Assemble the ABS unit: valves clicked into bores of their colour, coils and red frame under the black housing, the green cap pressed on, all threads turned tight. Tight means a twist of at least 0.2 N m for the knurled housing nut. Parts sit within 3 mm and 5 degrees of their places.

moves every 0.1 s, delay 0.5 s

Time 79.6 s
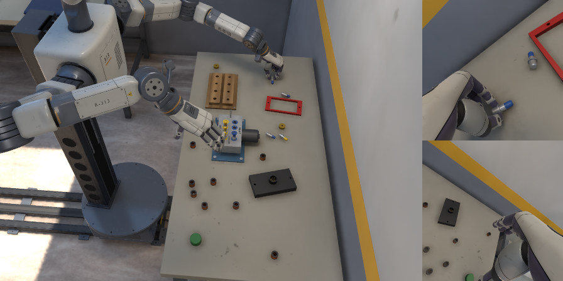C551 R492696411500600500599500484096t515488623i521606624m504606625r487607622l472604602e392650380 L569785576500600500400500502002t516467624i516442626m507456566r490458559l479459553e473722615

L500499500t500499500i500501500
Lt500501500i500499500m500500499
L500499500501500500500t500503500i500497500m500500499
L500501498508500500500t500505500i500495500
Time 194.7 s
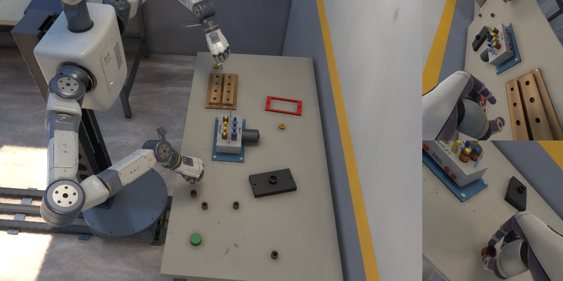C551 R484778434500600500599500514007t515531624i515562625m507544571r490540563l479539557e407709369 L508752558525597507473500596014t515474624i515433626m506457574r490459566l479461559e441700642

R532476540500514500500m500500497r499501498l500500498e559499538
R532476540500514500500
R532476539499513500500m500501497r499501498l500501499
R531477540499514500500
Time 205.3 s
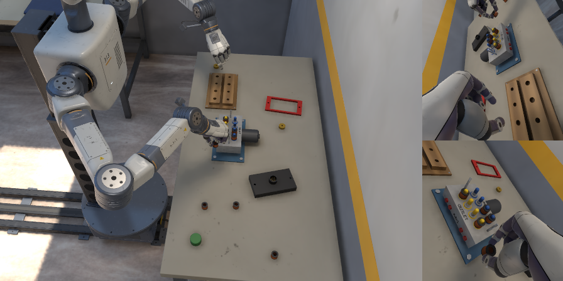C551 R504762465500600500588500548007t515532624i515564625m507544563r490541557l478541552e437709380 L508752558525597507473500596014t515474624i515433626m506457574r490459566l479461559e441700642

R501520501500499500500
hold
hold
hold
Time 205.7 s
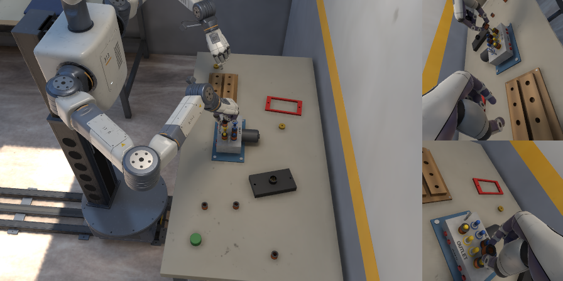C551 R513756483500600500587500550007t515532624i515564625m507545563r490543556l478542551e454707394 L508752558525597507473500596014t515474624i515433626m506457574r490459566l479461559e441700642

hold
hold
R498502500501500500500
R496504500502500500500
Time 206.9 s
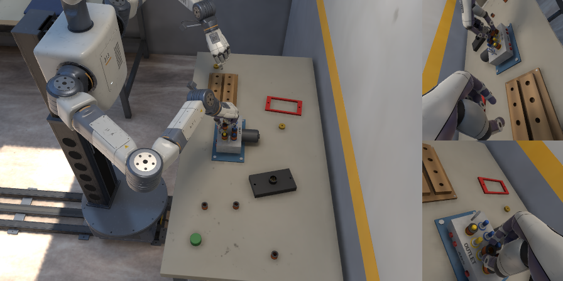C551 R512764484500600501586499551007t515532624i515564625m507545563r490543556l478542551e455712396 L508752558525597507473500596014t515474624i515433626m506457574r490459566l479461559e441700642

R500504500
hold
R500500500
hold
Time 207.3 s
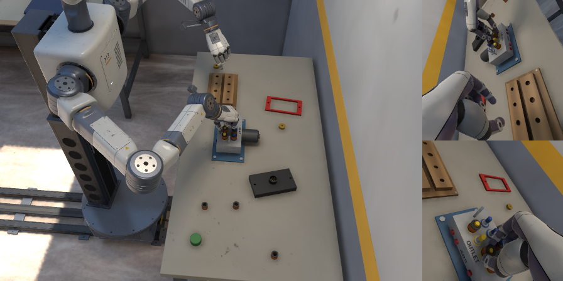C551 R513768484500600501586499551007t515532624i515564625m507545563r490543556l478542551e454715396 L508752558525597507473500596014t515474624i515433626m506457574r490459566l479461559e441700642

hold
Rt501506499i501494499
R500498500t499500500i500499500
R500493500t500498500i500502500
R500486500t500496500i500504500
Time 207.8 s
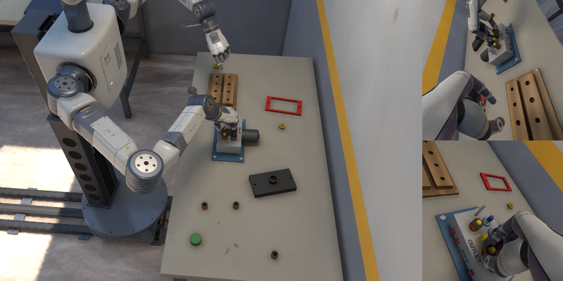C551 R513769484500600501586499551007t515532624i515564625m507545563r490543556l478542551e455715396 L508752558525597507473500596014t515474624i515433626m506457574r490459566l479461559e441700642

R500481500
R500477499t500496500m500500501
R501470494501501501500i500500499m500499505r500499502l500499501
R502466485502502501500t501498500i500499500m500498507r500498506l501498505
R504479469503502501500m500498508r500498504l500498504e482486479
R505497454503501502500m500500505r500499507l501498506
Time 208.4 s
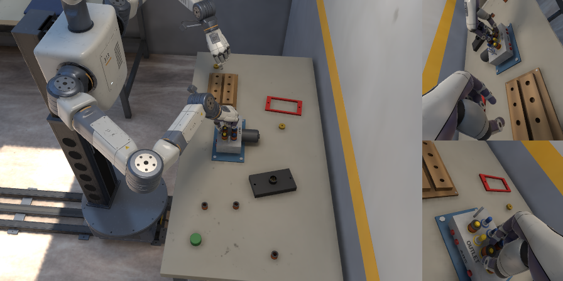C551 R513767484500600501586499551011t514530625i515566626m507545563r490543556l478542551e455713396 L508752558525597507473500596014t515474624i515433626m506457574r490459566l479461559e441700642

R506509445502501502500m500501504r500499505
R507511444502501502500m500500502r500499505l501499504
R507512446502502501500m500500502r500500502
R507512446503502501500l500500501
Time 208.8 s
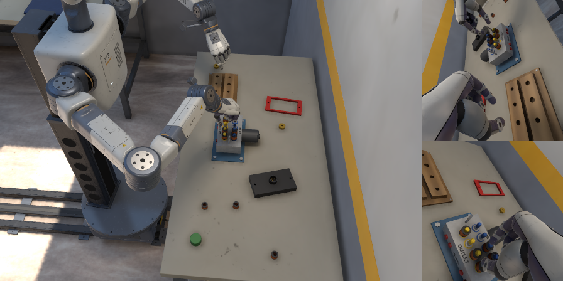C551 R513756481499600503587499550014t514526625i515568625m507544567r490542558l478541552e454708394 L509752558525597507473500596014t515474624i515433626m506457574r490459566l479461559e441700642

R507512446502501501500
R507512445502501502500e477498487
R507512445502501502500
R507511446502502501500
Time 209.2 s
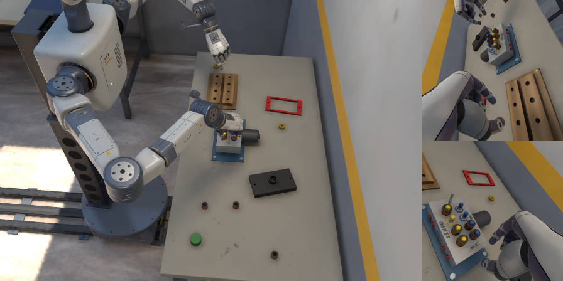C551 R515756462497600506588500548014t515526625i515567626m507543573r490540565l479539558e442707383 L508752558525597507473500596014t515474624i515433626m506457574r490459566l479461559e441700642

R507511446502502501500
R506513446502502501500
R506516449502501501500
R505521455502501501500
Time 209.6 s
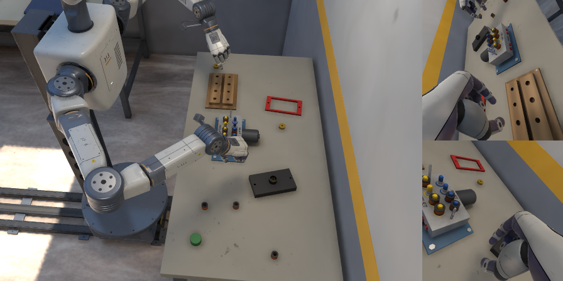C551 R518761440495599509588500547014t515526625i515567626m507543574r490540566l479539559e432708377 L508752558525597507473500596014t515474624i515433626m506457574r490459566l479461559e441700642

R504525471502501501500
R502528487501501501500
R501519499e503503502
R500508501e503500501
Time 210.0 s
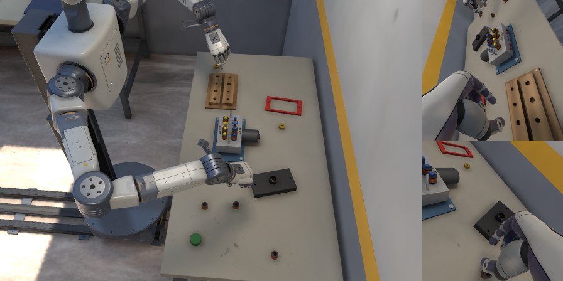C551 R521766419494599513590500544014t515526625i515567626m507543574r490540566l479539559e426709374 L508752558525597507473500596014t515474624i515433626m506457574r490459566l479461559e441700642

hold
hold
hold
R500505506505500502500t500496500i500504500
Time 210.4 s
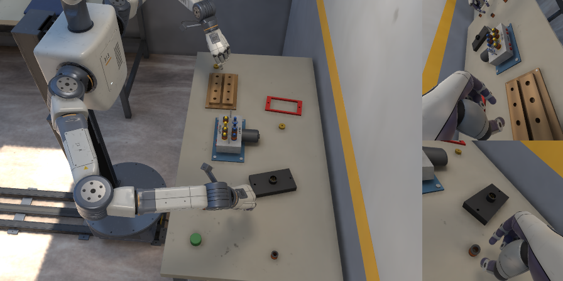C551 R522775406493598516590500543014t515526625i515567626m507543574r490540566l479539559e425714375 L508752558525597507473500596014t515474624i515433626m506457574r490459566l479461559e441700642

R501511512510500504500
R501514513510500505500
R500513509507500504500
R500512504
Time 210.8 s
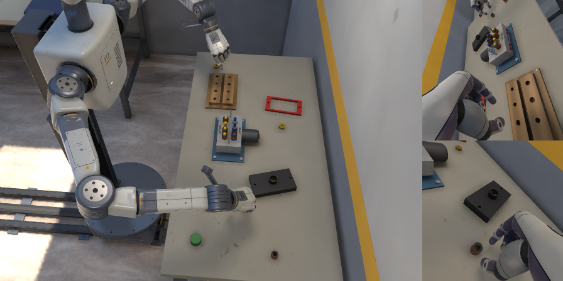C551 R522777406493599515590500543014t515526625i515567626m507543574r490540566l479539559e426714375 L508752558525597507473500596014t515474624i515433626m506457574r490459566l479461559e441700642

R499511502
R500506501
hold
R500501500
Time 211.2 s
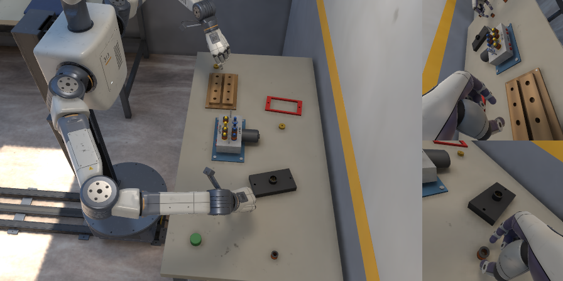C551 R522780410488596525590500543020t515522625i515571626m507543574r490540566l479539559e428717377 L508752558525597507473500596014t515474624i515433626m506457574r490459566l479461559e441700642

hold
hold
R500500500501500500500t500507500i500494500
hold
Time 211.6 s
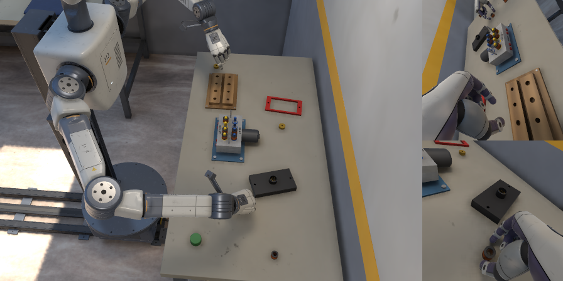C551 R522784411487595528590500543020t515522625i515571626m507543574r490540566l479539559e429719378 L508752558525597507473500596014t515474624i515433626m506457574r490459566l479461559e441700642

Rt500507500i500494500
Rt500506500i500493500
Rt500505500i500493500
Rt500503500i500495500
Rt500505498i501494498
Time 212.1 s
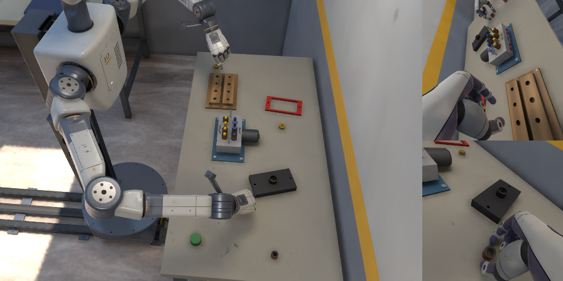C551 R522785411487595528590500543019t515523625i515570626m507543574r490540566l479539559e429719378 L508752558525597507473500596014t515474624i515433626m506457574r490459566l479461559e441700642

R500499500t501510497i502491497m500500498r500500498l500501498
R500496500t501513496i502488496m500500497r500500497l501500497
R500491500m500500497l501501497
R500483500t501513496i502487496m500500497r500500497l501501497
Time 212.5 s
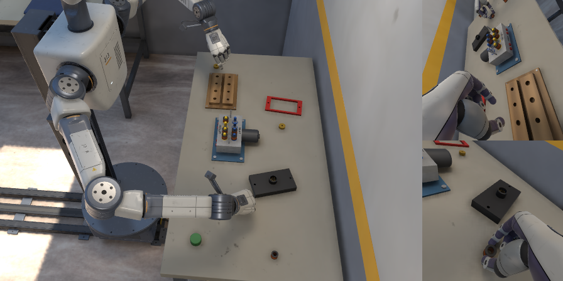C551 R522785411487595528590500543008t515530625i515563626m507543574r490540566l479539559e429719378 L508752558525597507473500596014t515474624i515433626m506457574r490459566l479461559e441700642

R500476501t501509497i501491497m500500497r500500497
R499466509t501506498i501494498m500500497l500500498e497483494
R498462521t501506499m500500497r500501497l500500498
R497467536l500501499
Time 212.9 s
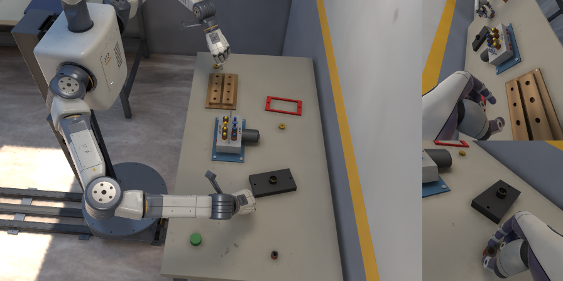C551 R522784411487595528590500543007t515531625i516562626m507543572r490540564l479539558e429719378 L508752558525597507473500596014t515474624i515433626m506457574r490459566l479461559e441700642

R495476549t501508498i501492498m500501498
R495482556t501507498i500494498
R495484557t502508498i501493498e514490505
R495484556t502509498i501491498r500501499l500500499e515491506
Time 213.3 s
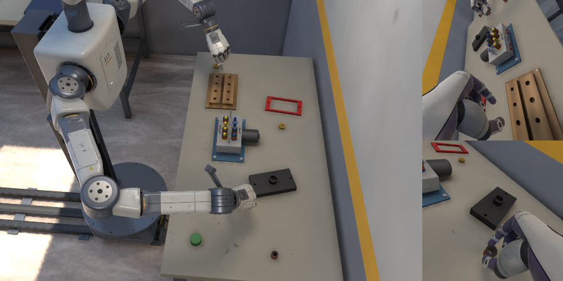C551 R522775413487595528590500543007t515531624i516562626m507543569r490540561l479540555e428715376 L508752558525597507473500596014t515474624i515433626m506457574r490459566l479461559e441700642

R494483557t501508498i501492498m500500499e519492509
R494484557t501507498i501493498
R495483557
R495484556m500500501r499500501l500500501
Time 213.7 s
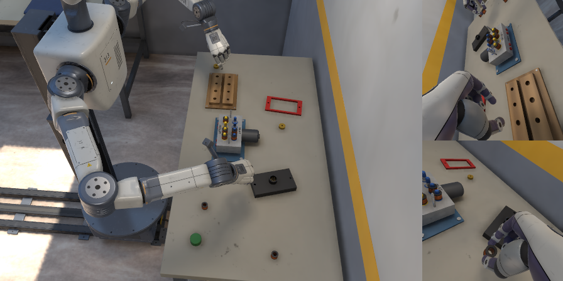C551 R520764430487595528590500543007t515531624i516562626m507544566r490541559l479541553e429711376 L508752558525597507473500596014t515474624i515433626m506457574r490459566l479461559e441700642

R495483556
R495484556e530493523
R495486555e530493525
R495502548e526498524
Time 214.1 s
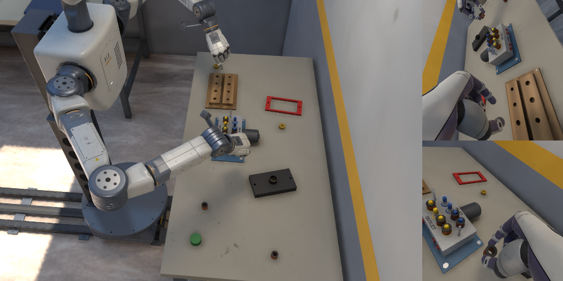C551 R518758453487595528590500543007t515531624i515562626m507544565r490542558l478541552e436708379 L508752558525597507473500596014t515474624i515433626m506457574r490459566l479461559e441700642

R496519537e519510521
R498531521e511516515
R500532508
R500522500
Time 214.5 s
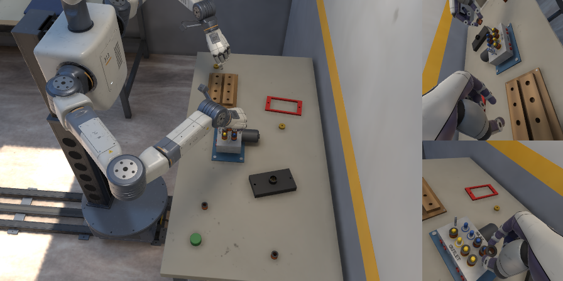C551 R516751475487595528590500543007t515531624i516562626m507544566r490542559l478541553e447706387 L508752558525597507473500596014t515474624i515433626m506457574r490459566l479461559e441700642

hold
hold
hold
R508497505499494500500
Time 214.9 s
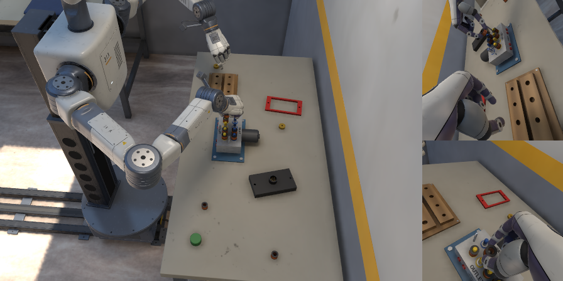C551 R514756491486595528590500543007t515531624i516562626m507544566r490542559l478541553e455708395 L508752558525597507473500596014t515474624i515433626m506457574r490459566l479461559e441700642

R516494510499487499500
R521492514500483499500
R520493514500483499500
R514501510500483499500t501508498i501491498
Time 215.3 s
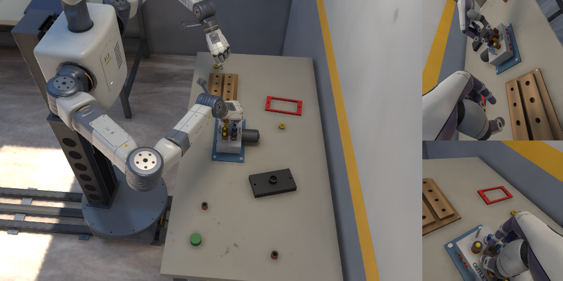C551 R514762491487595528590500543007t515531624i516562626m507544566r490542559l478541553e455711396 L508752558525597507473500596014t515474624i515433626m506457574r490459566l479461559e441700642

R509508506500484499500t501509498i501490497m500500499r500500499l501500499
R503510502500490500500t501510498i501489497m500500498r500500498
Rt501509498i501490497r500501498l500501498
Rt501507499i501494499l500500499
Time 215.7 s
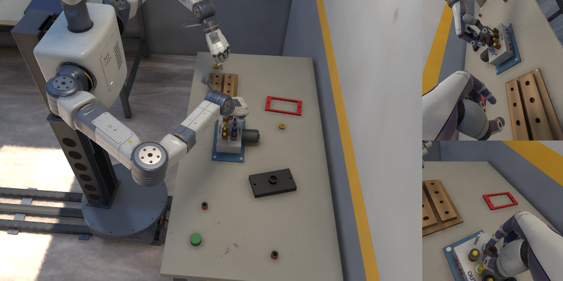C551 R519760494483595525583500555007t515531624i516562626m507544566r490542559l478541553e459710400 L508752558525597507473500596014t515474624i515433626m506457574r490459566l479461559e441700642

Rm499500501r500500501l500500501
R500500500
R500502500i501493498m500500502
R500505500500500499500
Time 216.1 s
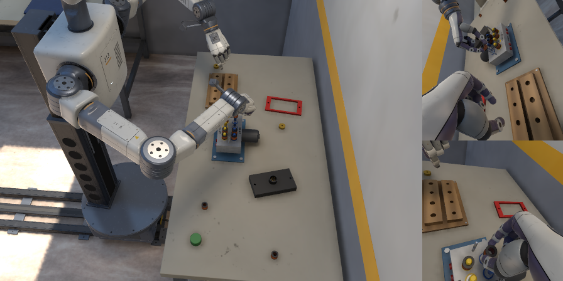C551 R523762497479595522570499571007t515531624i515562626m507544565r490542558l478541553e463713407 L508752558525597507473500596014t515474624i515433626m506457574r490459566l479461559e441700642

R499508501
R499510500
R500511500
R500512500
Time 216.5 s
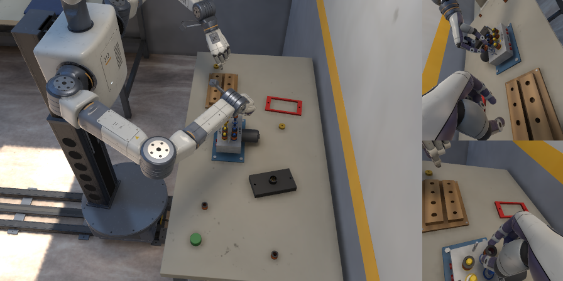C551 R523762497479595522570499571007t515531625i515563626m506544565r490542558l478541553e463713407 L508752558525597507473500596014t515474624i515433626m506457574r490459566l479461559e441700642

R500512500
R500510500
R501507500e501499501
R500503500e501497500
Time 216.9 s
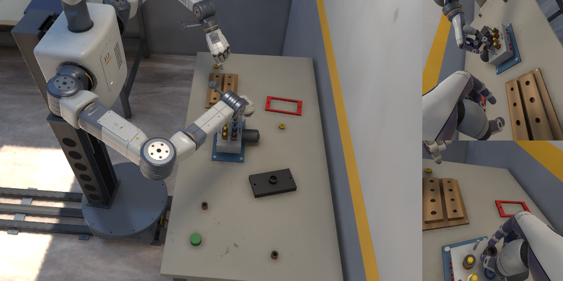C551 R523764497480596522570499571007t515531625i515562626m507544566r490542559l478541553e463714407 L508752558525597507473500596014t515474624i515433626m506457574r490459566l479461559e441700642

Re501498500
hold
hold
R500500500t500505499i501495499r500500501l501499501
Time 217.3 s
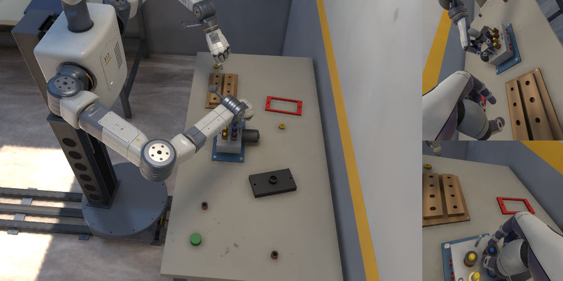C551 R523769497480596522570499571007t516531625i515563626m507544566r490542559l478541553e462717407 L508752558525597507473500596014t515474624i515433626m506457574r490459566l479461559e441700642

R500498500t500502500i500498500r500500501l500500501
R500493500t500499500i500501500r500500499l500501500
R500486500t500497500i499503500r500500499l500501499
R500479500t500495499i499505499
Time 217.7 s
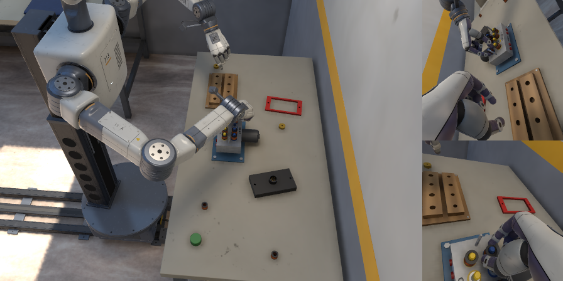C551 R523770497480596522570499571007t516531625i515562626m507544566r490542559l478541553e462716407 L508752558525597507473500596014t515474624i515433626m506457574r490459566l479461559e441700642

R500473500499500499500t500495499i500505499m500500502r500500502l500500502
R500463499499501499500t500497500i500503500m500501503r500501503l501497503
R498457494498501499500m499501504r500498506l501498504
R494465479498502499500i500499500m499500502r500498504l500499502e491479482
R488482462t499501500m500500502r500498503l500500502e480488471
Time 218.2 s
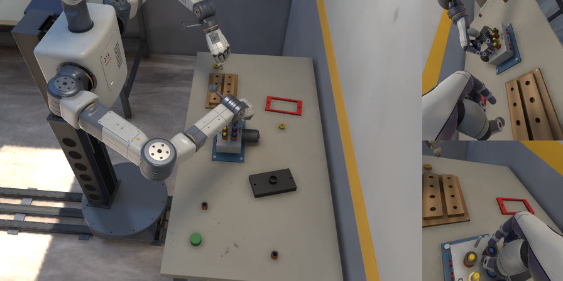C551 R523767497480596522570499571010t516529625i515564626m507544566r490542559l478542553e463715407 L508752558525597507473500596014t515474624i515433626m506457574r490459566l479461559e441700642

R485501450499501499500m500500502r500500502l500500502e471498464
R484513447499501499500m500500502r500500502l501499502e467504464
R484519447m500500502l501500501e466505467
R485519448498501500500l501500501e465506470
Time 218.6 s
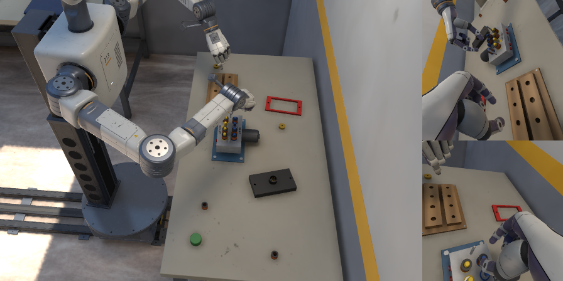C551 R523753496481596521571499571017t516525625i515569626m507545569r490542562l478539556e463708405 L509752558525597507473500596014t515474624i515433626m506457574r490459566l479461559e441700642

R484520447498501499500m500500501e464507473
R484519447498501499500m500499501e463506475
R484519446499501499500e462504477
R485519447499501499500m500499501e463503480
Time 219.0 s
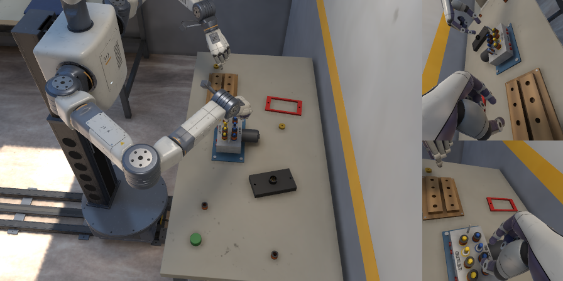C551 R518751479484597519572499569016t515526625i515568626m506545571r490540566l478539559e453706392 L508752558525597507473500596014t515474624i515433626m506457574r490459566l479461559e441700642

R485519448499502500500m500500501e465502483
R485519448498502500500e465501485
R484519447e466500487
R484519447498501499500
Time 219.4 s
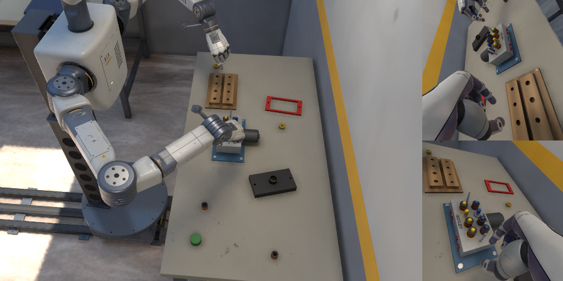C551 R511759457485597517573499568015t515526625i515568626m506544573r490540566l479539559e438708381 L508752558525597507473500596014t515474624i515433626m506457574r490459566l479461559e441700642

R484519447
R486518449499501499500
R488515457499501499500
R490513466
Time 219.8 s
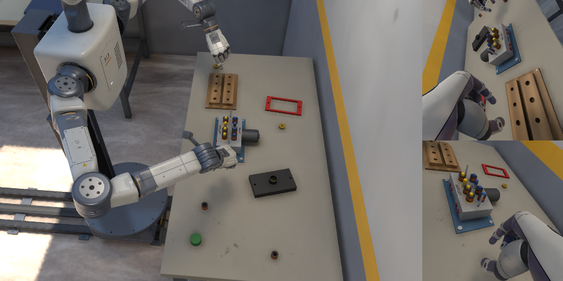C551 R505766436487598516575500566015t515526625i515568626m506544574r490540566l479539560e424709373 L508752558525597507473500596014t515474624i515433626m506457574r490459566l479461559e441700642

R494507481
R498503492499500500500
hold
hold
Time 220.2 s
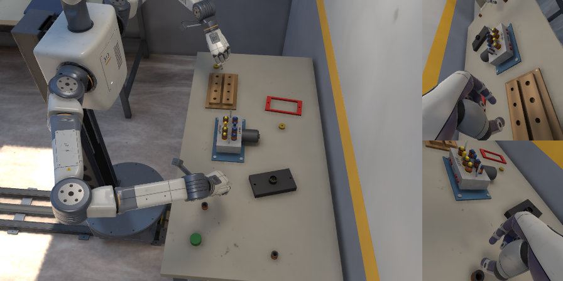C551 R499774415488598514576500565015t515526625i515568626m506544574r490540566l479539560e412709370 L508752558525597507473500596014t515474624i515433626m506457574r490459566l479461559e441700642

R500500501
hold
hold
R500500501
